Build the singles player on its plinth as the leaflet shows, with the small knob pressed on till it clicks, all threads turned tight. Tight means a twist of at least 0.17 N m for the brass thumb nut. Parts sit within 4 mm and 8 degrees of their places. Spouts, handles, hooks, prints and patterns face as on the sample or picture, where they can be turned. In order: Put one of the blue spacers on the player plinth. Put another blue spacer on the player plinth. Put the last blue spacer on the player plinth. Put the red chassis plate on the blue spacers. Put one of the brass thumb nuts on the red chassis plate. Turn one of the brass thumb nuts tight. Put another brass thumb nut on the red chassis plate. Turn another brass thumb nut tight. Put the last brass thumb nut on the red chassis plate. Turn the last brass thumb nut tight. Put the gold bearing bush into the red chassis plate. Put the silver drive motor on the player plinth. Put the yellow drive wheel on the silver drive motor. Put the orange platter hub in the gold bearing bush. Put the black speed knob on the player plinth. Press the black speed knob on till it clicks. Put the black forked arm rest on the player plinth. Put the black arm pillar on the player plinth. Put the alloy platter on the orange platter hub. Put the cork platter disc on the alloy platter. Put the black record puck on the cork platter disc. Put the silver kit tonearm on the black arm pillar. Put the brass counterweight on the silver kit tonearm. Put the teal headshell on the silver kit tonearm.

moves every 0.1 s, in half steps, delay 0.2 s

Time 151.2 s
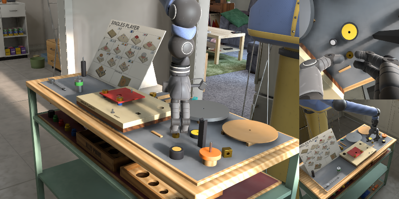C519 R525612509500600501507501400024t500476659i515523660m485523660e499479603

hold
hold
R502510502
R502522502
R502524502
R502514500
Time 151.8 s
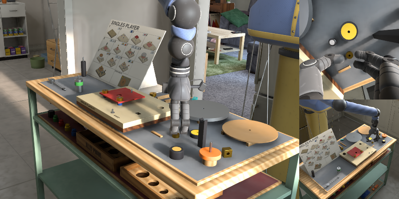C519 R525614509500600501507501400024t500476659i515523660m485523660e499480603

R502506500
hold
hold
hold
hold
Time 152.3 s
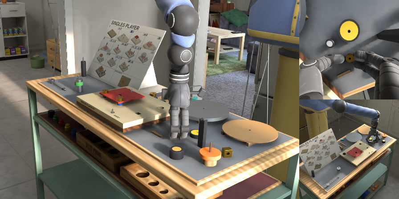C519 R525618509500600501507501400024t500476659i515523660m485523660e499483602

hold
R502498502
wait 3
Rt500504500i500496501m500495500
hold
Rt500504500i500495500m500495500
Rt500503500i500494500m500495500
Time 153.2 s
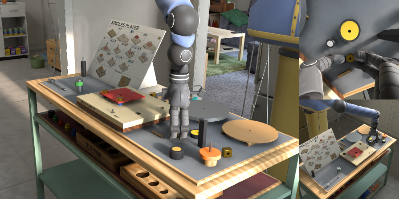C519 R525618509500600501507501400020t500478659i515521660m485520660e499483602

Rt500503500i500495500m500495500
Rt500499500i500495500m500494500
Ri500500499m500494499
Rt500502499i500498499m500498499
Rt500507497i500496498m500498498
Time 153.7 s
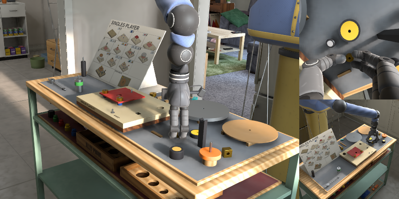C519 R525618509500600501507501400013t500479659i515515661m485514661e499483602

Rm500497497
Rt500507497i500494498m500495497
Ri500493497
Rm500494497
Rt500507496
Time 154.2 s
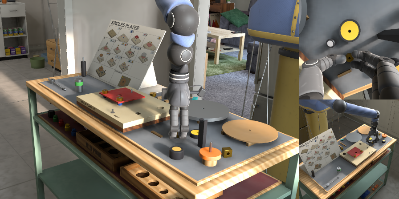C519 R525618509500600501507501400011t500481659i515515661m485514660e499483603

R502490500i500492496m500493496
R502476500t500508496
R501464504500492500500i500491495m500492496
R498456510500478500500e495464509
R495458517500468500500t500508496e496456511
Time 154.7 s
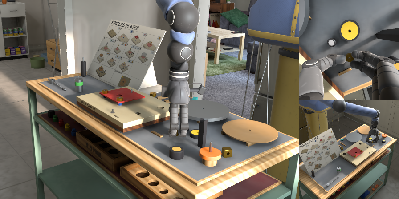C519 R525615509500600501508501400011t500481658i515516661m485514661e499482603

R493470519500464500500t500509496m500492495
R491480520502462500500
R491484518502462500500i500490495
R491488518500464500500
R493488519500464500500
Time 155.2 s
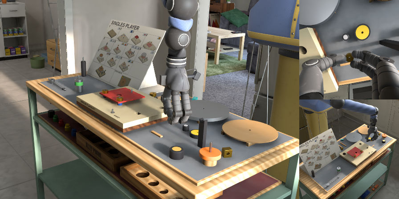C519 R523607514500600501539501408011t500481659i515516661m485514661e497472607

R493490521502462500500
R491490520500464500500e496480511
R491490518500464500500e496478511
R493490519500462500500e497482509
R493494519502462500500e497488509
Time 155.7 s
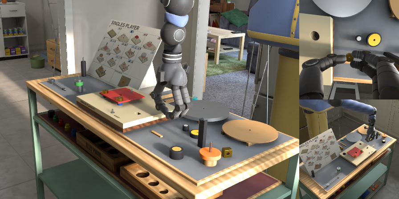C519 R520605519500600501565501424011t500481659i515515661m485514661e495466611

R491494520500464500500e496486513
R493492517500464500500e498482510
R493492519500464500500e498484510
R493492519500464500500e498484510
R491492520500462500500
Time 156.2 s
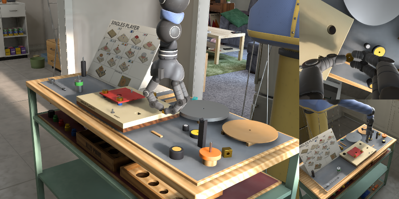C519 R517603525500600501589501455011t500481659i515515661m485514661e495460614

R491492520500462500500
R493494519502464500500
R493494519502464500500t500508496i500490493
R493492517500464500500
R491492518500462500500e486508526
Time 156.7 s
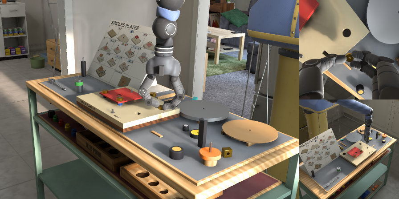C519 R514602530500600501599500489011t500481659i515515661m485514661e494455618

R491494522500462500500e486516524
R491494522500464500500
R493492517500464500500
R493492517500464500500e493500517
R493492519500464500500e486516526
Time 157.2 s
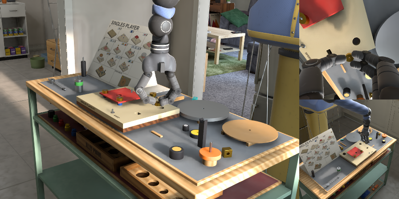C519 R510601536500600501597500524011t500481659i515515660m485514661e492454623

R493494521500464500500e488512524
R493494521500462500500
R491492518500462500500
R493492517502464500500e491510520
R493492519502464500500e488520524
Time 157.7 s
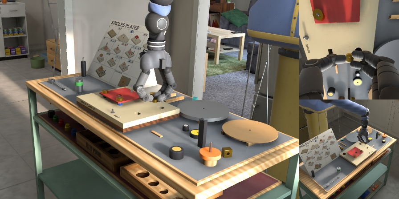C519 R508600541500600501582500557011t500481659i515515660m485514661e489453629

R491494520500464500500
R491494520500462500500
R493492519500462500500
R493492517500464500500e493504519
R491492520500464502500e486518530
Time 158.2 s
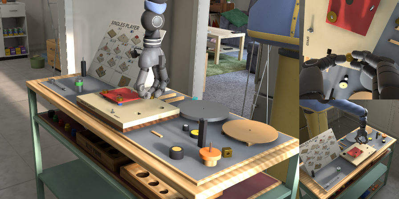C519 R505599546500600501557499582011t500481659i515515660m485514661e488453635

R491494520500464500500e490514526
R491492520500464500500
R493492519500464500500
R495492519500462500500e491510524
R493494519500462500500e488522528
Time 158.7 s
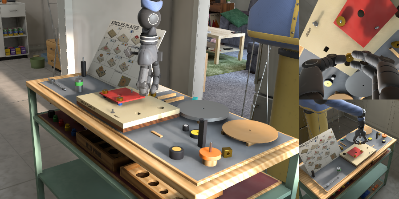C519 R502598551500600501529499596011t500481659i515515660m485514661e486453641

R491494520500464500500e491510524
R491492520500464500500
R493492517500464500500
R493492517500464500500e495504521
R493492519500464500500e490524528
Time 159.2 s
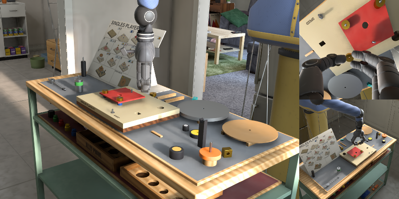C519 R498596557500600501490499600011t500481659i515515660m485514661e484453648

R493494521500464500500e492516526
R491494522500462502500e497500519
R491492518500462502500e500492512
R493492519502464500500t500508497i500489493e500490512
R493492519502464500500e495504521
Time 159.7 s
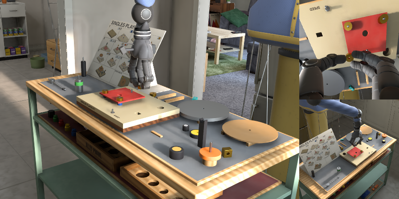C519 R496595562500600501456499590011t500481659i515515660m485514661e483453654

R493494517500464500500e490526530
R491494520500464500500
R491494522500464500500
R493492517500462500500
R495494517500462500500
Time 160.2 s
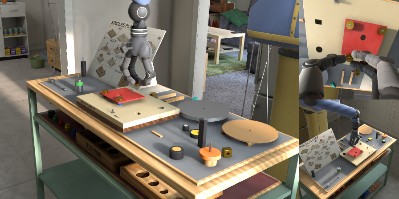C519 R492594568500600501428499570011t500481659i515515660m485513660e482454660

R493494519500464500500e497506521
R491496520500464500500e492524530
R491498520500462500500e494522525
R491500522502464500500
R495500517500466500500
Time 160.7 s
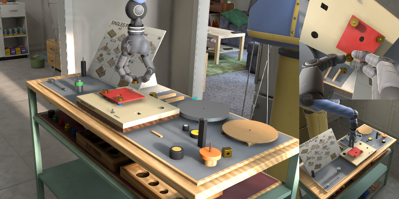C519 R490593573500600501408500540011t500481659i515515660m485513660e481454666

R496502513500472500500
R498504510500482500500
R501500504500492500500
hold
hold
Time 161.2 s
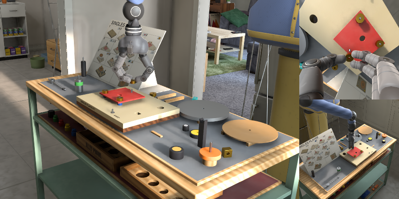C519 R488595577500600501401500515011t500481659i515515660m485513660e481454670

hold
R502504500500498502500
R502512500
R502510500
hold
hold
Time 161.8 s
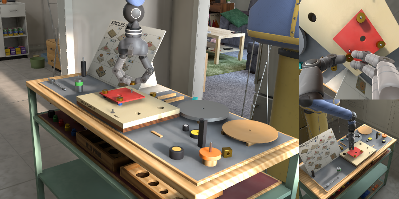C519 R487597577500600501401499514011t500481659i515515660m485513660e481454669

R504496501
hold
hold
hold
R501510492
R500520486
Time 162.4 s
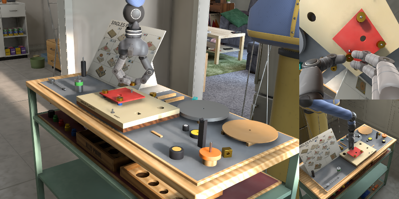C519 R487597577500600501401499514011t500481659i515515660m485513660e481455670

R500520490
R501512496
R502508500
R504508501
hold
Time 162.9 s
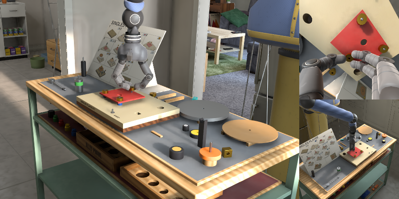C519 R487601575500600501401500514011t500481659i515515660m485513660e480458667

hold
R504498501
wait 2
R504498499500502500500
R506498497500506500500i500488492m500493497
R506498497500512500500
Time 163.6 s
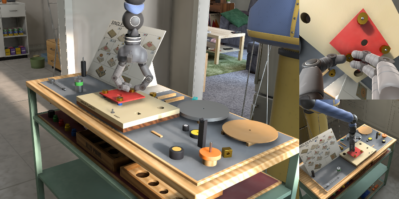C519 R487603575500600501401499514011t500481659i515515660m485513660e480459666

R506498497500522500500
R504498497500552500500e497516505
R504498499498582502500
R504498499498598502500
R504498499500598500500e496530511
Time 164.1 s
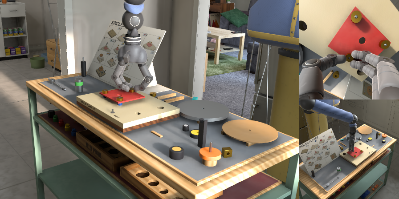C519 R487603575500600501407499536011t500481659i515515660m485513660e480460667

R504498499500598500500
R504498499498598502500
R504498499498598502500e497528509
R504498499500600500500
R504498499500598500500
